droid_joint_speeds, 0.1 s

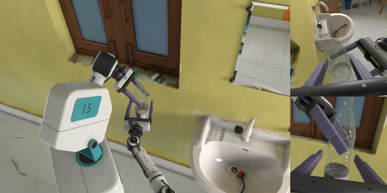R joints 53 -10 -92 90 -29 -39 -98, 391 353 1053, 50 87 -3, 87 -50 -1, 104. L joints 145 0 125 121 73 81 33, 400 339 1095, 45 -54 -71, -77 -64 0, 69. Torso joints 406. Camera 132 -557 2195, 20 62 -76, 92 -38 -7

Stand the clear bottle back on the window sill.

[-0.06, 0.45, -0.11, 0.80, 0.00, -0.36, -0.13, 0.19, 0.16, -0.08, -0.23, 0.18, 0.02, 0.00, 0.15, 0.48, 0.000]
